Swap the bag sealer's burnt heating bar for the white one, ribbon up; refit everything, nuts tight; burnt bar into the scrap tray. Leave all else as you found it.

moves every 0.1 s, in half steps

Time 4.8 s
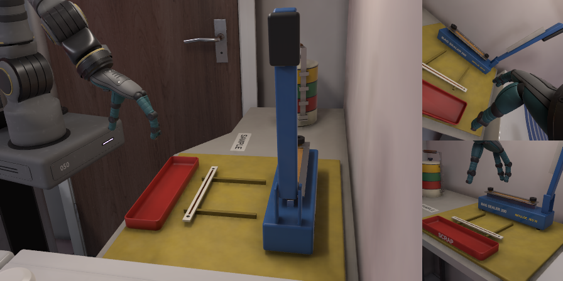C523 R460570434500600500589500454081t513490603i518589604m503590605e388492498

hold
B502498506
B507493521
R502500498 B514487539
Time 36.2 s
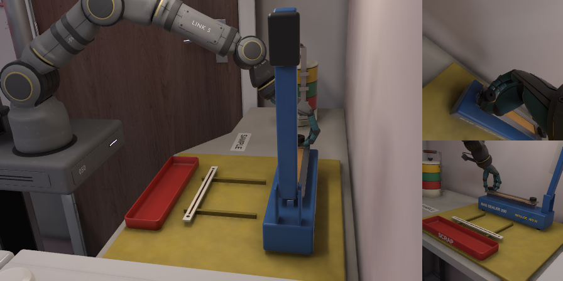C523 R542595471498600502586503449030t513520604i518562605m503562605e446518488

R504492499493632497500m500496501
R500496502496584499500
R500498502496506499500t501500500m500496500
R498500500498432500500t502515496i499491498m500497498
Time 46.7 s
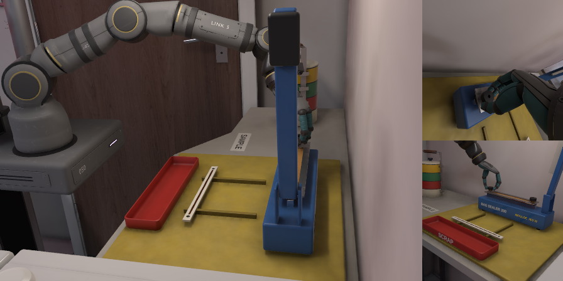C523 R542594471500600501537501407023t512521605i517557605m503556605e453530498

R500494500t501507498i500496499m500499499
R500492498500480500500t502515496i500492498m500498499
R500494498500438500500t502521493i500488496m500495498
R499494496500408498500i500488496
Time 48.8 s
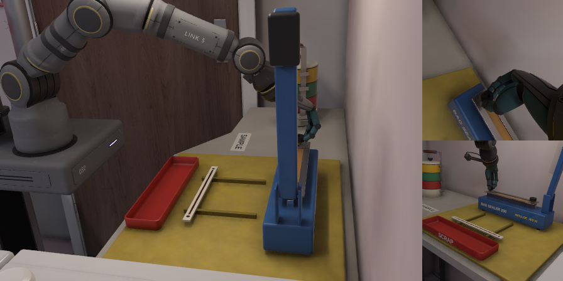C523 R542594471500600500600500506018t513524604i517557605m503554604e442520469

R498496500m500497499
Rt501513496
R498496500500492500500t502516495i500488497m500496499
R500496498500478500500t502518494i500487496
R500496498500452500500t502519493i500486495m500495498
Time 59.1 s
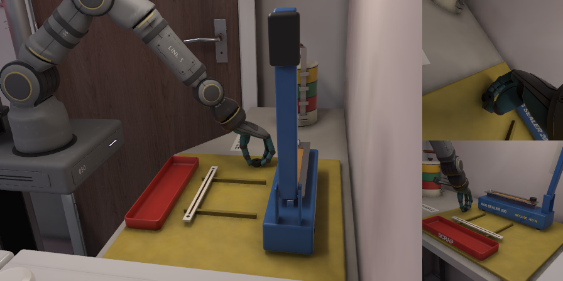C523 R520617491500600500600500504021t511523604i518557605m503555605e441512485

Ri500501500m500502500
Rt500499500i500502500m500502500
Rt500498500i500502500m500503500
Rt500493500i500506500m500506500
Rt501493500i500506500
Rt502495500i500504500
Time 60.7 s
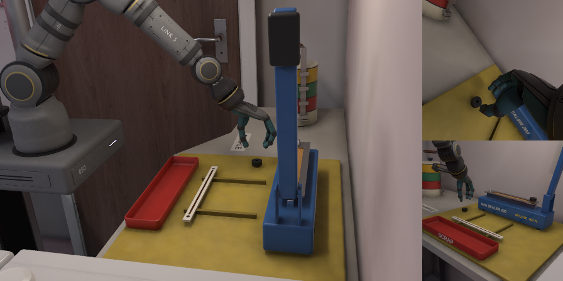C523 R520602491500600500600500493034t512516604i518563605m503562605e433505490

R506390459500542500500
R511414424500542500500e472482500
R516446392500544500500e496496484
R519470376500542500500e513508480
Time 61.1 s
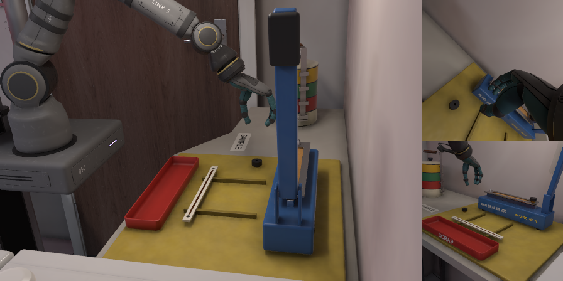C523 R522586481500600500595500469034t512516604i518563605m503562605e427501492

R518484368500542500500e523514480
R518490366500542500500e529520479
R518490366498542500500e535524476
R520490365498544500500
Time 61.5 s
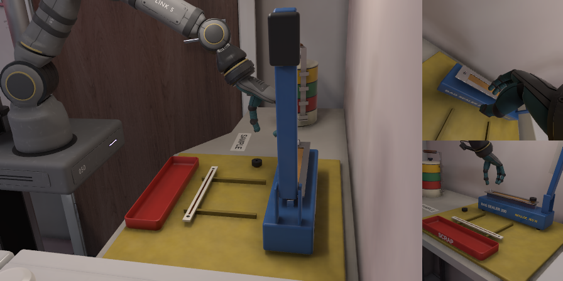C523 R524584458500600500584500446034t512516604i518563605m503562605e432504488

R520490367498544500500
R518490368500544500500
R518492368500542500500
R517496372500540498500
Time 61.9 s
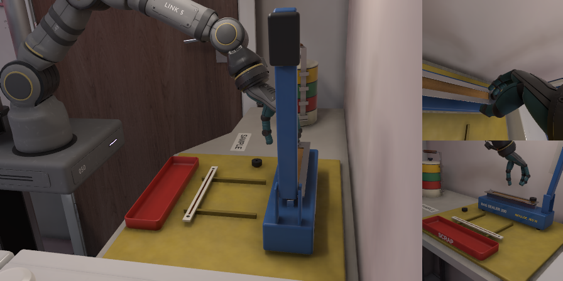C523 R527582436499600501568501426034t512516604i518563605m503562605e439511482

R514514397498530498500
R509532428498520498500
R506534461
R504524483500504500500
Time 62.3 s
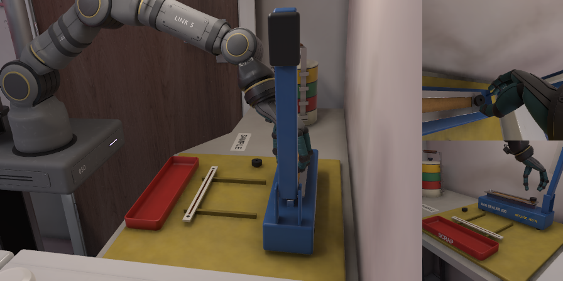C523 R529585422500600500557500418034t512516604i518563605m503562605e445519477

R501512496
hold
R500502500
hold
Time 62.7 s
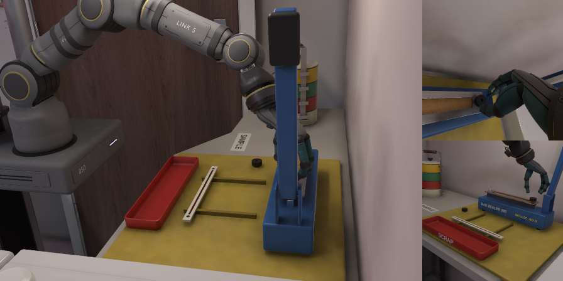C523 R529588421500600500556500417034t512516604i518563605m503562605e446520477

hold
R500510500t501503500i500499500
R500522500t501514498i499492499m500497500
R500532500t501505500i500497500m500499501
R500534500t501515496i500490498m500495499
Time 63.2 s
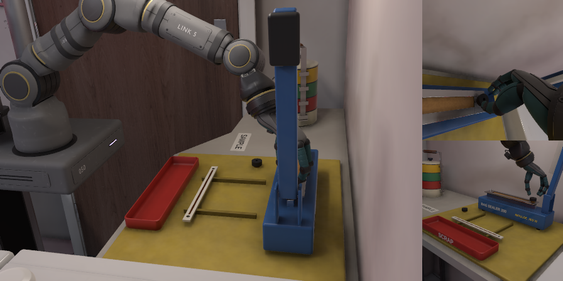C523 R529591421500600500556500417023t513524604i517558605m503561605e446521477

R500530500t500493501i500503501m500501501
R500522500500506500500m500501500
R500518498500536500500t500489502i500506501
R499510496500568500500t500496501i500501500m500497500
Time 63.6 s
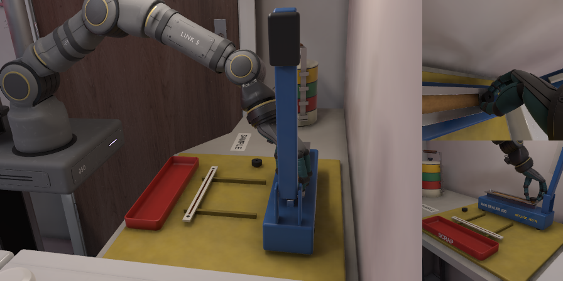C523 R529595421500600500551500414029t513519604i518560605m503561605e448524477

R500500498500592500500t500501500m500495500
R502498500498592500500t500502500
R500498500498542500500t500502500m500501500
R500500502498478500500t502522494i500486497m500494498
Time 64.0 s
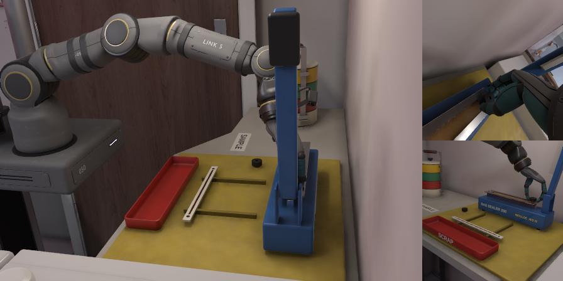C523 R530595420500600500507500400027t513519605i518560605m503557605e455537479

R498498500500418500500t500503500i500497500m500497500
R496500501502384500500t499499500i500496500
R496502499502366500500t500519494i499490497m501495498
R496502501502358500500t503540479i499476489m501489494
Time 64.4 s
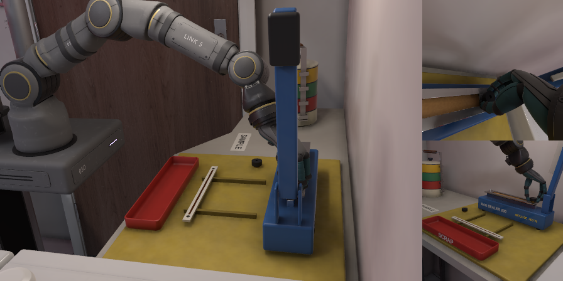C523 R529596420499600501550501413022t514521605i518556605m503554605e447523476

R501500504500356498500t507548468i499468483m501485492
R503498504499356496500t505543473i499470485m500487494
R504496501501360496500t505541475i499470486
R504494501501368496500t504536480i499474488m500488495
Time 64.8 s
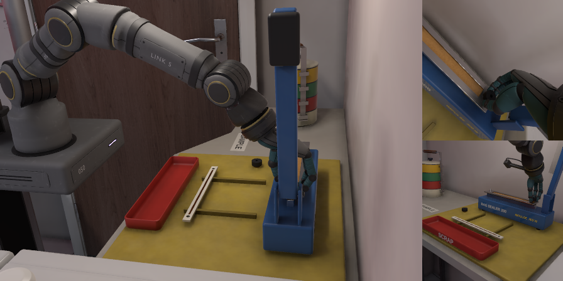C523 R529596421498600500599502488016t513525604i518555605m502553604e436525453

R502494498501422496500t502519493i499488496m501494498
R502494500501500496500t501501500i499502500m501500500
R502496502500574498500t501500500i498503500m501501500
R500498502500616500500t501500499i499503500m501502499
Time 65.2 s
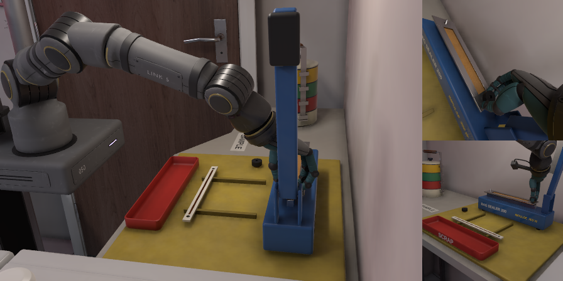C523 R529596421499600500600501505021t512522605i518556605m503554604e435529449

R498500500500634500500t501500499i499503500m501502499
R498498498498640498500t502499499i499504500m501503499
R499496494498644498500t501495500i499507500m500504500
R501494492495644497500t500496501i500505501m500503501
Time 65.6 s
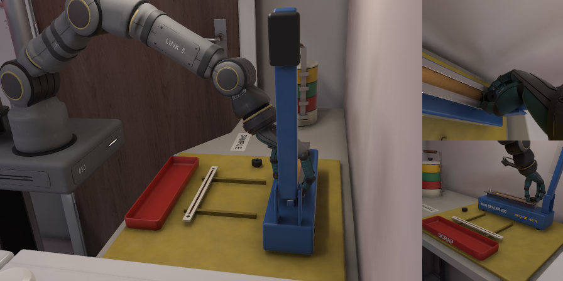C523 R529596421498600502574503432025t514521604i518559604m504559604e444521470

R501492494494636499500t499499501i500503501
R504492499494622499500t502525493i500485497m500493499
R500496500494586501500t505544477i499470489m500485495
R498498498498520500500t508550463i499464481m500481492
